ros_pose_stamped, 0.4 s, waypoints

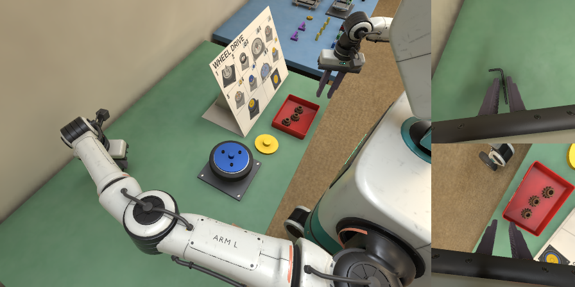R 329 -376 94, 0 0 -100, 84 54 0, 28. L 674 306 32, 16 -18 -97, -73 -68 0, 18. Base. Camera 173 391 730, 39 -42 -82, -74 -68 0
right_pose: {position: {x: 0.3290, y: -0.3762, z: 0.0937}, orientation: {x: -0.481, y: -0.876, z: 0.001, w: 0.000}}
right_gripper: {position: 0.0280}
left_pose: {position: {x: 0.6737, y: 0.3065, z: 0.0317}, orientation: {x: 0.910, y: -0.396, z: 0.111, w: 0.048}}
left_gripper: {position: 0.0176}
base: {forward: 0.0000, left: 0.0000, turn_left: 0.000}

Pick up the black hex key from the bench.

right_pose: {position: {x: 0.3286, y: -0.3764, z: 0.0934}, orientation: {x: -0.482, y: -0.876, z: 0.000, w: -0.003}}
left_pose: {position: {x: 0.6752, y: 0.3054, z: 0.0128}, orientation: {x: 0.910, y: -0.396, z: 0.111, w: 0.048}}
base: {forward: 0.0000, left: 0.0001, turn_left: 0.000}
